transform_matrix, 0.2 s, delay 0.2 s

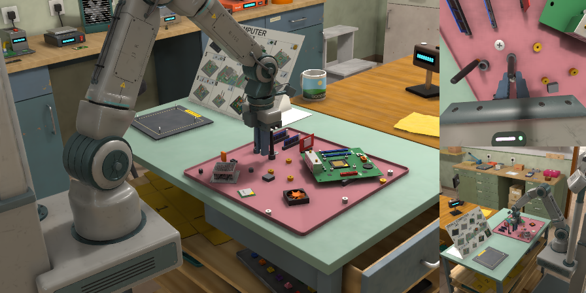R 509 22 40, 0 0 -100, -3 -100 0, 11. Base. Camera -265 -983 626, 49 77 -41, 83 -56 -6
matrix: 0.999 -0.033 0.004 0.509 -0.033 -0.999 0.000 0.022 0.004 0.000 -1.000 0.040; gripper: 0.011
base: 0.000 0.000 0.000

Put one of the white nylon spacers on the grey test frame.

matrix: 0.999 -0.032 0.002 0.490 -0.032 -0.999 0.000 0.102 0.002 0.000 -1.000 0.071; gripper: 0.000
